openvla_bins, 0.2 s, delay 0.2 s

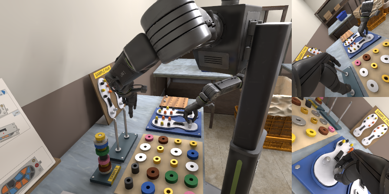R 250 135 995, 3 92 39, -99 -4 17, 11, tips 11 25 104, 20 49 106, 5 48 105, -9 35 47, -18 35 43. L -52 56 713, 4 92 40, -14 40 -91, 38, tips 13 -5 104, 12 -73 105, 5 -36 63, -9 -33 55, -18 -33 50. Base. Camera 572, -3 -92 -40

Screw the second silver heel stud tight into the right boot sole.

128 127 127 128 147 136 46 127 125 128 128 130 128 128 130 129 128 127 128 128 128 128 128 128 127 128 128 128 119 128 128 128 128 128 128 128 128 128 128 128 128 128 128 128 128 128 128
